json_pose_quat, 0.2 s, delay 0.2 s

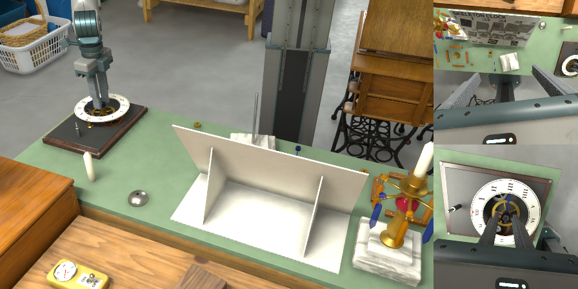R 314 -619 76, 0 0 -100, -98 21 0, 32. L 513 -99 534, 0 0 -100, 0 -100 0, 128. Base. Camera 1381 -69 788, -78 -12 -61, -17 99 1
{"right": {"position": [0.314, -0.619, 0.076], "rotation": [0.002, -0.627, 0.779, 0.001], "gripper": 0.032}, "left": {"position": [0.513, -0.099, 0.534], "rotation": [0.001, -1.000, 0.000, 0.001], "gripper": 0.128}, "base": [0.000, 0.000, 0.000]}

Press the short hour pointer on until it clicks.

{"right": {"position": [0.315, -0.619, 0.085], "gripper": 0.037}}
